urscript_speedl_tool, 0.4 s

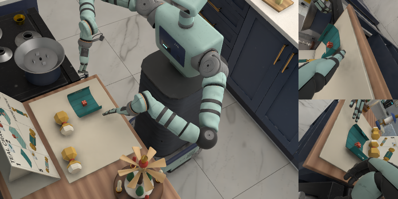R -176 1375 1192, -26 96 11, 5 13 -99, 35, tips 13 16 105, 18 64 105, 3 63 105. L 30 1404 904, -2 96 -29, 87 -13 -48, 25, tips 47 -87 62, 22 -121 81, 4 -129 85. Base. Camera 1433, 9 80 60, 99 -11 0

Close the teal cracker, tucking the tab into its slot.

speedl(in_tool([0.004, 0.004, 0.016, 0.00, 0.00, 0.00]), a=5) # right
rq_move(142) # right
set_thumb([0.000, 0.000, 0.000]) # right
set_index([0.000, 0.000, 0.000]) # right
set_middle([0.000, 0.000, 0.000]) # right
speedl(in_tool([0.000, 0.000, 0.000, 0.00, 0.00, 0.00]), a=5) # left
rq_move(175) # left
set_thumb([0.000, 0.000, 0.000]) # left
set_index([0.000, 0.000, 0.000]) # left
set_middle([0.000, 0.000, 0.000]) # left
set_base([0.000, 0.000, 0.000])
